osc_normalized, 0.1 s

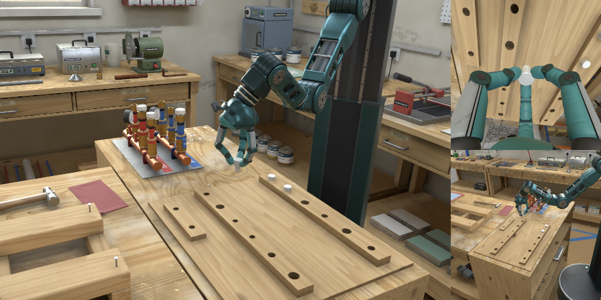R 595 -99 159, 0 0 -100, -67 74 0, 18, tips 0 -16 151, 15 9 151, -16 9 152. Base. Camera 1510 380 594, -81 -46 -37, -50 87 3

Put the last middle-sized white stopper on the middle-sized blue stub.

[-0.011, -0.145, 0.040, 0.003, 0.001, -0.067, 0.59, 0.000, 0.000, 0.000, 0.000, 0.000, 0.000, 0.000, 0.000, 0.000, 0.000, 0.000, 0.000]
